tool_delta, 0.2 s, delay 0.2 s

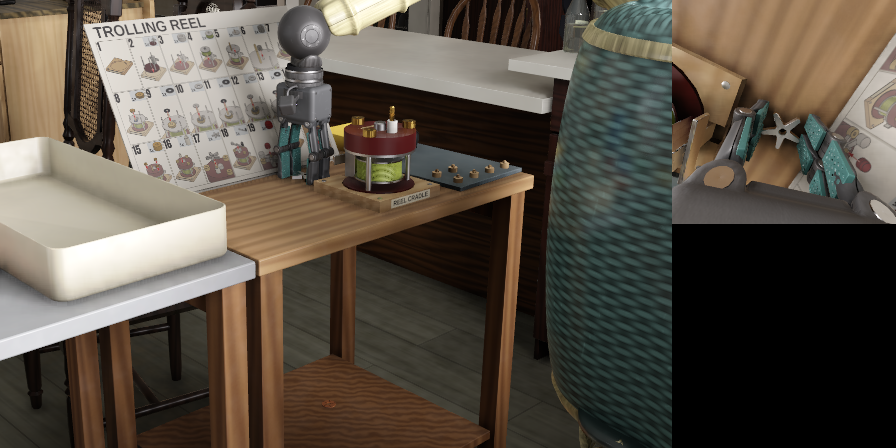R -51 454 1605, -1 100 0, -80 -1 60, 50. Camera 473, 0 33 95, 100 -1 0

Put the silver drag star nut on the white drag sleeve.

R500493440500500495492
